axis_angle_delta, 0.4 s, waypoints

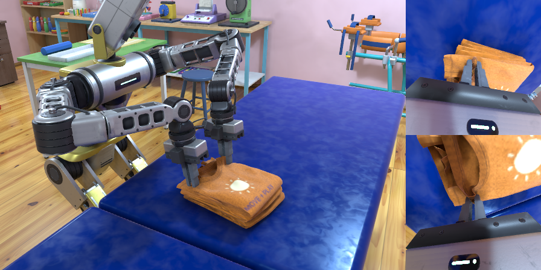R 445 -143 70, 16 4 -99, 98 -9 16, 8. L 466 11 70, 15 -7 -99, 98 -9 16, 8. Base. Camera 923 -850 615, -48 77 -43, 85 53 -1

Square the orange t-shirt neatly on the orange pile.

right position: -0.3 0.0 1.3; rotation: -0.07 -1.00 -0.01 3.3; gripper: 0.5
left position: -0.3 0.0 1.3; rotation: -0.07 -1.00 0.00 3.3; gripper: 0.5
base: 0.0 0.0 0.0
